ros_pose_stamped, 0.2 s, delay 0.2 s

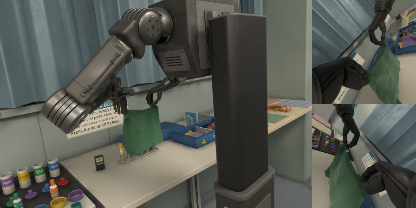R 408 -74 259, 21 19 -96, 70 66 28, 0, tips 14 39 101, 18 50 105, 3 52 105, -11 46 102, -23 47 92. L 408 97 259, 21 -19 -96, -71 65 -28, 0, tips 12 -36 103, 18 -47 106, 3 -43 104, -10 -40 102, -23 -42 92. Base. Camera -464 632 473, 76 -63 -19, -65 -75 -10
right_pose: {position: {x: 0.4085, y: -0.0744, z: 0.2586}, orientation: {x: 0.393, y: 0.909, z: 0.128, w: 0.058}}
right_gripper: {position: 0.0000}
right_thumb: {thumb_x: 0.0138, thumb_y: 0.0388, thumb_z: 0.1013}
right_index: {index_x: 0.0182, index_y: 0.0504, index_z: 0.1049}
right_middle: {middle_x: 0.0034, middle_y: 0.0517, middle_z: 0.1053}
right_ring: {ring_x: -0.0107, ring_y: 0.0460, ring_z: 0.1022}
right_little: {little_x: -0.0229, little_y: 0.0472, little_z: 0.0918}
left_pose: {position: {x: 0.4076, y: 0.0966, z: 0.2595}, orientation: {x: -0.398, y: 0.906, z: -0.129, w: 0.057}}
left_gripper: {position: 0.0000}
left_thumb: {thumb_x: 0.0123, thumb_y: -0.0359, thumb_z: 0.1035}
left_index: {index_x: 0.0181, index_y: -0.0473, index_z: 0.1059}
left_middle: {middle_x: 0.0032, middle_y: -0.0435, middle_z: 0.1040}
left_ring: {ring_x: -0.0105, ring_y: -0.0398, ring_z: 0.1023}
left_little: {little_x: -0.0231, little_y: -0.0418, little_z: 0.0919}
base: {forward: 0.0000, left: 0.0000, turn_left: 0.000}

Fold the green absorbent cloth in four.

right_pose: {position: {x: 0.4084, y: -0.0743, z: 0.2581}, orientation: {x: 0.393, y: 0.909, z: 0.128, w: 0.058}}
right_thumb: {thumb_x: 0.0151, thumb_y: 0.0496, thumb_z: 0.0963}
right_index: {index_x: 0.0173, index_y: 0.0395, index_z: 0.1008}
right_middle: {middle_x: 0.0036, middle_y: 0.0460, middle_z: 0.1028}
right_ring: {ring_x: -0.0107, ring_y: 0.0459, ring_z: 0.1022}
right_little: {little_x: -0.0226, little_y: 0.0470, little_z: 0.0918}
left_pose: {position: {x: 0.4078, y: 0.0969, z: 0.2588}, orientation: {x: -0.398, y: 0.906, z: -0.129, w: 0.057}}
left_thumb: {thumb_x: 0.0132, thumb_y: -0.0422, thumb_z: 0.1013}
left_index: {index_x: 0.0168, index_y: -0.0411, index_z: 0.1038}
left_middle: {middle_x: 0.0032, middle_y: -0.0429, middle_z: 0.1037}
left_little: {little_x: -0.0232, little_y: -0.0417, little_z: 0.0919}
base: {forward: 0.0002, left: 0.0002, turn_left: 0.000}
